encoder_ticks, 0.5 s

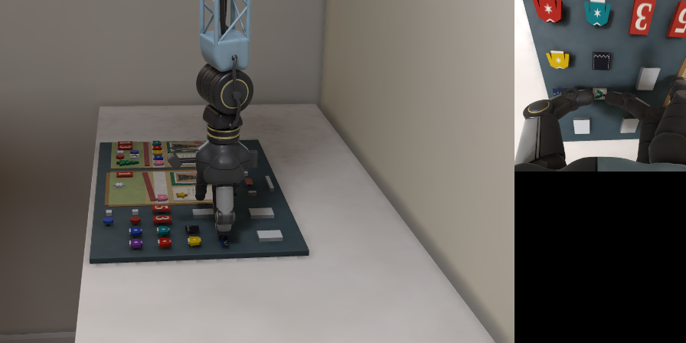R joints 12 77 4 102 -24 1 -70, 601 -62 877, 0 7 -100, 13 99 7, 16, tips 0 -22 158, 30 118 162, 0 18 160, -30 117 163. Torso joints 903. Camera 249 -1532 1542, 26 90 -34, 96 -27 3
2190,2926,2098,3210,1776,2064,1248,16,0,-22,158,30,118,162,0,18,160,-30,117,163,903

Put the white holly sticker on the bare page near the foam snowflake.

2161,2901,2091,3249,1788,2046,1264,14,0,-20,157,30,118,162,0,16,159,-30,121,160,903
